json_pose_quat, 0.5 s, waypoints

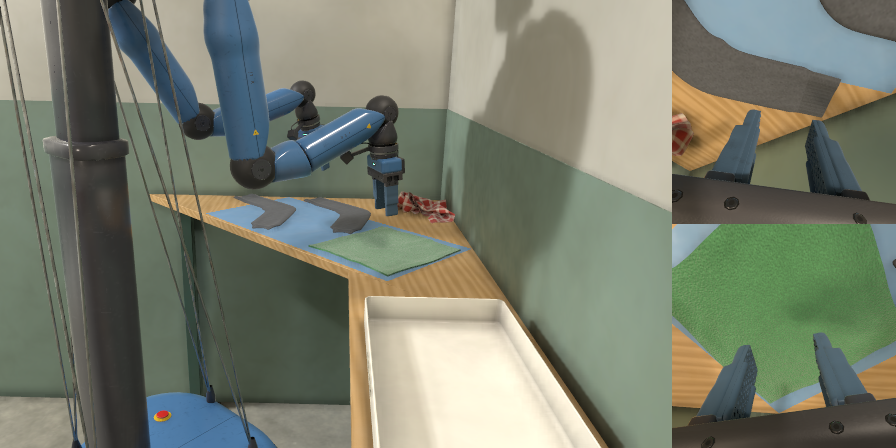R 420 -352 910, 10 -4 -99, 50 86 2, 53. L 619 49 935, 29 -3 -96, 6 100 -2, 43. Base. Camera -634 -1099 1241, 73 62 -28, 65 -76 2
{"right": {"position": [0.420, -0.352, 0.910], "rotation": [0.052, 0.260, 0.964, -0.005], "gripper": 0.053}, "left": {"position": [0.619, 0.049, 0.935], "rotation": [0.147, 0.027, 0.989, -0.014], "gripper": 0.043}, "base": [0.000, 0.000, 0.000]}

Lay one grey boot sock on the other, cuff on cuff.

{"right": {"position": [0.467, -0.181, 0.900], "rotation": [0.025, 0.507, 0.861, 0.018], "gripper": 0.039}, "left": {"position": [0.615, 0.119, 0.899], "rotation": [0.300, 0.057, 0.952, -0.019], "gripper": 0.040}}
